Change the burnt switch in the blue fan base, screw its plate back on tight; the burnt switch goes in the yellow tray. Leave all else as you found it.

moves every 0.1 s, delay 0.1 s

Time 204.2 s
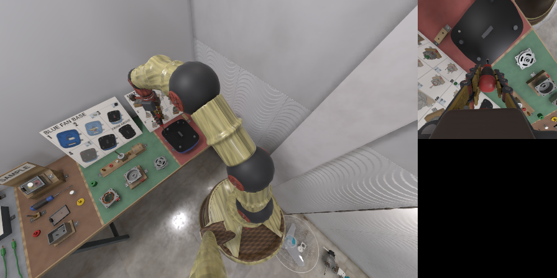C560 R427665380500600500478500402028e495550311

hold
hold
R502501499500501500500
hold
hold
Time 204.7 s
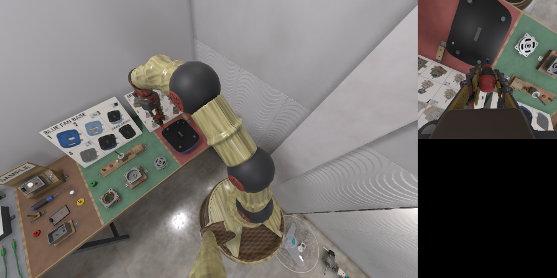C560 R428665380500600500465500406028e495550311

R502496499
R502491499500496500500
R501490499500475500500
R501493500500452500500
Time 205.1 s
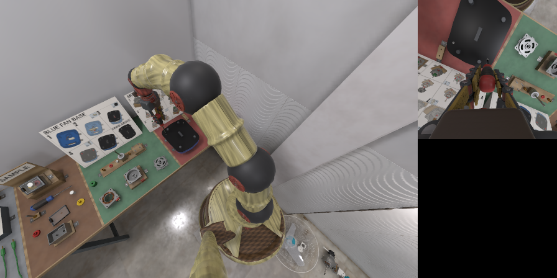C560 R428663379500600500469500405028e496550310

R501497500500440500500
R501498501500437500500
R500498500500437500500
R500498500500437500500
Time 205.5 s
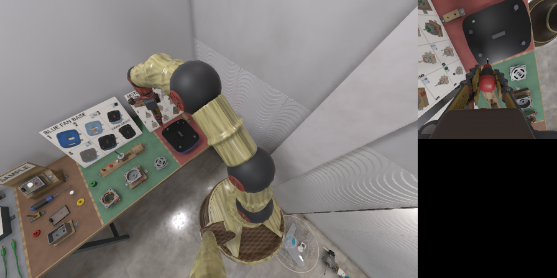C560 R428663380500600500551500414028e496550311

R500498499500437500500
R501498499500437500500
R501498499500437500500
R501498499500437500500
